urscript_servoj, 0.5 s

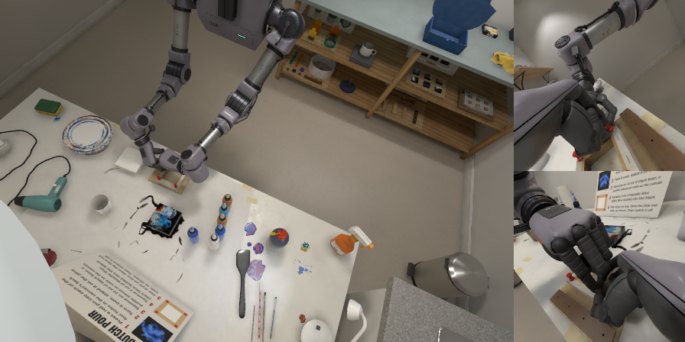R joints 21 -7 74 40 -76 -3, 535 -43 788, -35 63 -69, 93 34 -15, 2, tips 16 33 109, 22 55 110, 5 45 64, -12 43 57, -28 40 52. L joints 37 -13 53 52 -90 -90, 537 -44 817, -5 -42 -91, 12 90 -42, 0, tips 21 -44 80, 20 -47 125, 5 -44 74, -11 -40 66, -27 -38 60. Torso joints 462. Base. Camera 978 414 1914, -47 -7 -88, -41 90 14
servoj([0.3720, -0.1142, 1.2830, 0.7067, -1.3232, -0.0576]) # right
rq_move(251) # right
set_thumb([0.016, 0.033, 0.109]) # right
set_index([0.022, 0.055, 0.110]) # right
set_middle([0.005, 0.045, 0.064]) # right
set_ring([-0.012, 0.043, 0.057]) # right
set_little([-0.028, 0.040, 0.052]) # right
servoj([0.6384, -0.2224, 0.9265, 0.9063, -1.5710, -1.5676]) # left
rq_move(255) # left
set_thumb([0.021, -0.044, 0.080]) # left
set_index([0.020, -0.047, 0.125]) # left
set_middle([0.005, -0.044, 0.074]) # left
set_ring([-0.011, -0.040, 0.066]) # left
set_little([-0.027, -0.038, 0.060]) # left
set_torso([0.462])
set_base([0.000, 0.000, 0.0000])

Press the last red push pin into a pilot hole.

servoj([0.3717, -0.1146, 1.2806, 0.7062, -1.3216, -0.0587]) # right
rq_move(255) # right
set_thumb([0.017, 0.039, 0.106]) # right
set_index([0.021, 0.050, 0.107]) # right
set_middle([0.005, 0.045, 0.063]) # right
servoj([0.6393, -0.2191, 0.9088, 0.9087, -1.5627, -1.5809]) # left
set_index([0.020, -0.048, 0.125]) # left
